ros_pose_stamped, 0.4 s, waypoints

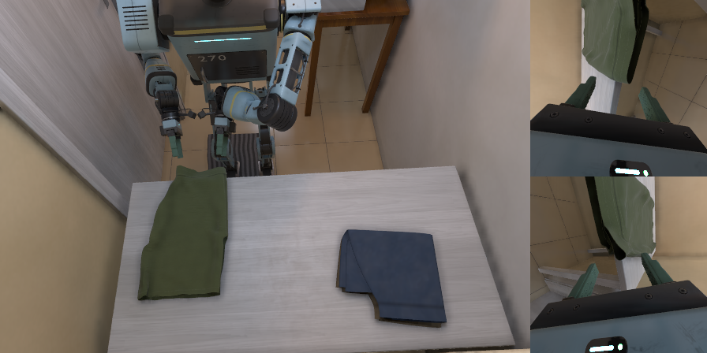R 326 -218 41, 88 13 -46, 45 5 89, 77. L 328 -53 39, 88 -13 -46, -46 6 -89, 77. Base. Camera 1022 112 1153, -46 -1 -89, 5 100 -3
right_pose: {position: {x: 0.3261, y: -0.2175, z: 0.0408}, orientation: {x: 0.562, y: 0.642, z: 0.396, w: 0.339}}
right_gripper: {position: 0.0770}
left_pose: {position: {x: 0.3279, y: -0.0534, z: 0.0395}, orientation: {x: -0.560, y: 0.645, z: -0.395, w: 0.338}}
left_gripper: {position: 0.0770}
base: {forward: 0.0000, left: 0.0000, turn_left: 0.000}

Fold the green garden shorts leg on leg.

right_pose: {position: {x: 0.3315, y: -0.2143, z: 0.0354}, orientation: {x: 0.559, y: 0.639, z: 0.402, w: 0.344}}
right_gripper: {position: 0.0820}
left_pose: {position: {x: 0.3332, y: -0.0545, z: 0.0335}, orientation: {x: -0.559, y: 0.640, z: -0.403, w: 0.340}}
left_gripper: {position: 0.0800}
